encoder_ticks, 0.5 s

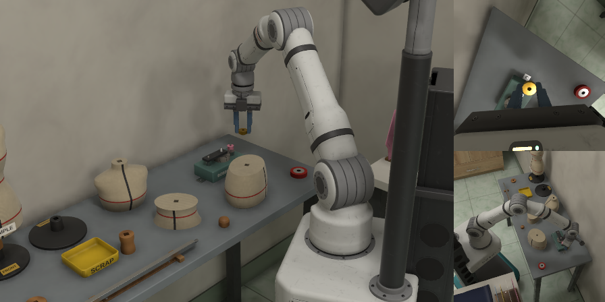R joints 50 42 84 0 55 -152, 453 -472 107, 0 1 -100, -98 -19 0, 27. Torso joints 371. Base. Camera -137 1316 984, 30 -84 -45, -94 -33 -2
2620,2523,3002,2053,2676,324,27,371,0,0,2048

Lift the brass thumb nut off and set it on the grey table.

2648,2614,2986,2047,2595,428,0,371,0,0,2048
